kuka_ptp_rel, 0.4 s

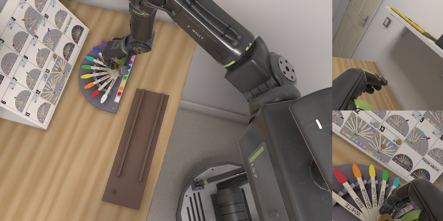R joints -53 143 -28 108 156 28 12, 386 -521 62, -1 1 -100, 86 -52 -1, 20, tips 13 29 124, 24 63 125, 6 64 125, -10 43 56, -22 42 51. L joints 62 41 -43 139 22 -99 136, 492 131 412, 70 -62 -35, -65 -76 3, 96, tips 15 12 123, 21 -106 124, 4 -106 125, -13 -107 122, -28 -104 102. Torso joints 472. Base. Camera 309 59 1035, -6 -37 -93, -98 18 -1

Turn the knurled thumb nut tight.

R: PTP_REL {A1 5.00, A2 -7.61, A3 0.52, A4 -1.86, A5 -11.89, A6 -3.67, A7 -6.35}
R: GRIP(29.8)
R: SET_thumb({thumb_x -0.3, thumb_y -7.0, thumb_z 0.6})
R: SET_index({index_x 0.3, index_y 6.4, index_z 0.1})
R: SET_middle({middle_x 0.0, middle_y 6.0, middle_z 0.4})
L: PTP_REL {A1 0.07, A2 0.02, A3 0.07, A4 0.12, A5 0.09, A6 -0.13, A7 0.02}
